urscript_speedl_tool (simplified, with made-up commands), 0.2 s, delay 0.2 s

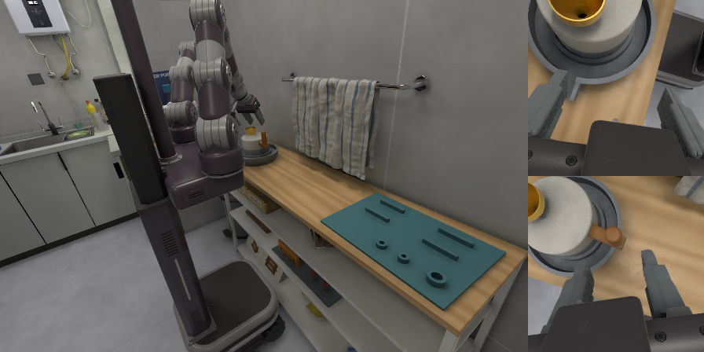R -65 285 1115, 29 84 45, 85 -1 -53, 51. L -215 354 1338, 36 82 -45, -78 1 -62, 94. Base. Camera 529, -5 45 89, 99 11 0

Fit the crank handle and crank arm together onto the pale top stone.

right: speedl(in_tool([0.002, -0.002, -0.005, 0.00, 0.00, 0.00]), a=5)
right: rq_move(116)
left: speedl(in_tool([0.000, 0.000, 0.000, 0.00, 0.00, 0.00]), a=5)
left: rq_move(0)
set_base([0.000, 0.000, 0.00])
